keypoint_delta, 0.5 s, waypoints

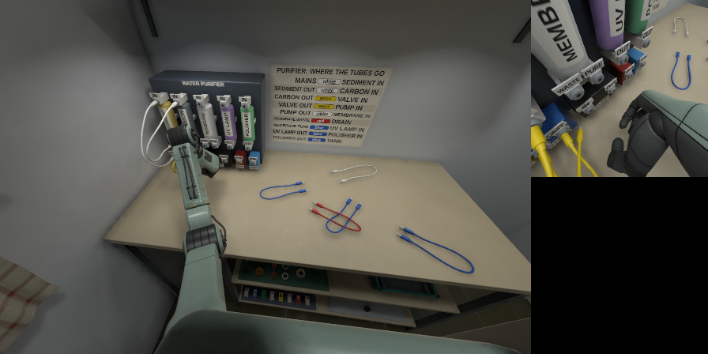R -287 545 634, -52 81 27, 85 46 27, 11, tips 23 35 129, 24 77 130, 8 53 89, -13 49 80. Base. Head -84 43. Camera 626, 0 68 73, 100 0 0

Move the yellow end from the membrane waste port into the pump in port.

R499501500450472483552527516t499455520i497544519m500500499r500500500 B500500500
